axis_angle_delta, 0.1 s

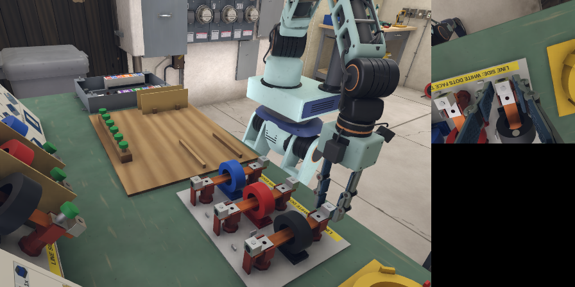R 323 468 80, 0 0 -100, 3 100 0, 38. Base. Camera 816 727 491, -50 -72 -48, -83 55 5

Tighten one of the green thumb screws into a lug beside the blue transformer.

position: 0.0 0.0 1.6
base: 0.0 0.0 0.0
